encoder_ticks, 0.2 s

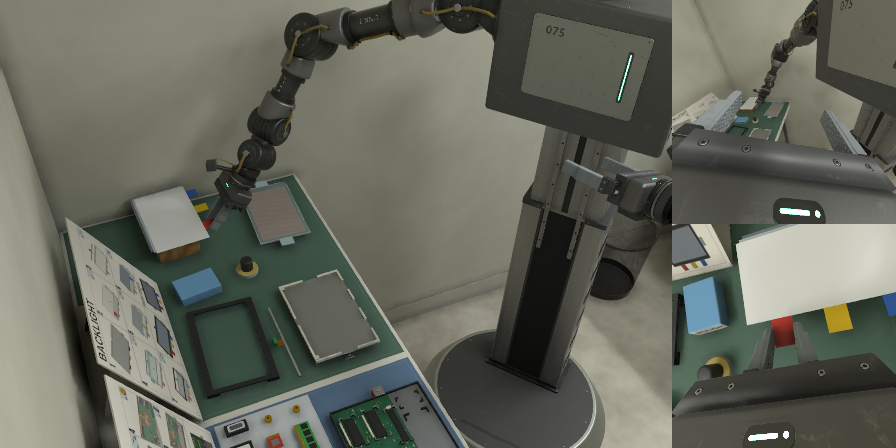R joints 17 72 -77 66 6 -13 -67, 385 -750 67, 53 -34 -77, -54 -84 0, 27. L joints 42 40 -23 126 -60 38 -129, 358 93 538, -35 -93 -9, -87 35 -35, 110. Torso joints 941. Base. Camera 1396 245 1244, -64 -40 -65, -52 85 -1
2245,2867,1175,2795,2115,1902,1282,27,2530,2502,1783,3485,1364,2480,575,110,941,0,0,2048

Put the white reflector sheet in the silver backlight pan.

2246,2887,1177,2837,2109,1880,1283,0,2529,2503,1784,3486,1364,2481,575,110,941,0,0,2048
